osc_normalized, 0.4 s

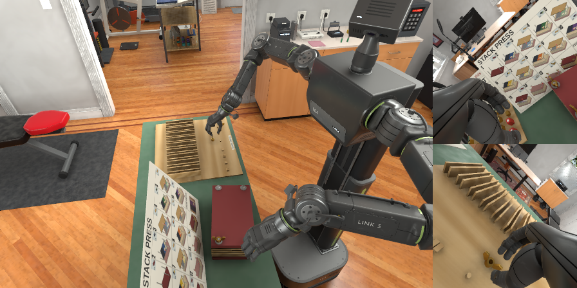R 410 -402 57, -1 0 -100, 99 -12 -1, 23, tips 12 21 104, 20 57 105, 5 57 105, -9 34 55, -18 33 50. L 541 303 267, 0 0 -100, -99 17 0, 34, tips 12 -16 104, 17 -62 106, 4 -62 105, -11 -63 102, -23 -65 92. Base. Camera 744 572 922, -24 -70 -68, -94 35 -2

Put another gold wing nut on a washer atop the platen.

[0.039, 0.005, -0.066, -0.001, -0.009, -0.007, 0.54, 0.003, 0.016, 0.000, 0.000, -0.006, 0.000, 0.000, -0.013, -0.003, 0.000, 0.000, 0.000, 0.000, 0.000, 0.000, 0.000, 0.000, 0.000, 0.000, 0.000, 0.000, 0.15, 0.000, 0.000, 0.000, 0.000, 0.000, 0.000, 0.000, 0.000, 0.000, 0.000, 0.000, 0.000, 0.000, 0.000, 0.000, 0.000, 0.000, 0.000]
